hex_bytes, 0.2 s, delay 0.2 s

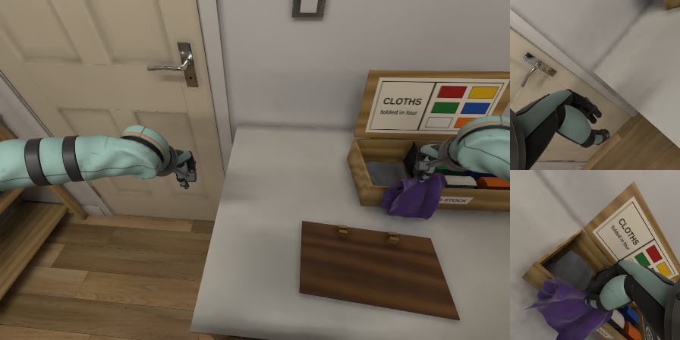R 389 432 380, 9 100 -3, 17 2 99, 0, tips 11 30 104, 18 40 105, 7 43 106. L -171 442 385, 0 100 0, -10 0 -99, 22, tips 13 -22 104, 18 -57 105, 3 -56 105. Base. Head 5 38. Camera 565, -1 73 68, 100 1 0

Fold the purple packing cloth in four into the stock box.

8288B28318237FC7C9FFF800800800800800800800800800800800800800800800BA1800800800800800800800800800800800800800800
